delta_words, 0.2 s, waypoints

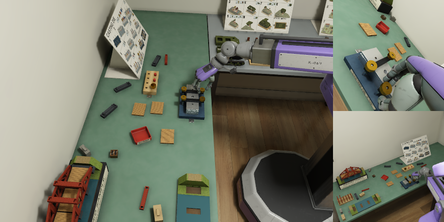R 193 899 938, 1 100 1, -95 1 -31, 30, tips 15 25 122, 24 70 123, 6 70 122, -8 32 78, -18 32 70. Base. Camera 975, 1 75 66, 100 -2 0

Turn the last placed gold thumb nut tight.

R left 2 up 1 tipnear 1 ccw 32 close 1t500500500i500499500m500500500r500500499l500500500 B500500500
